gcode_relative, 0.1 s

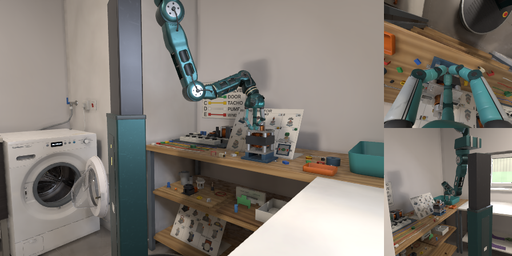R 469 -108 185, 4 3 -100, -23 97 3, 6, tips 0 -12 152, 9 5 152, -10 6 152. Base. Camera -329 -986 296, 46 88 -10, 89 -46 0

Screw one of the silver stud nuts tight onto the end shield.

G91 G1 X0.0 Y0.0 Z0.0 A0.0 B0.0 C0.0 S0.0
M100 (base) -0.2 0.0 0.8
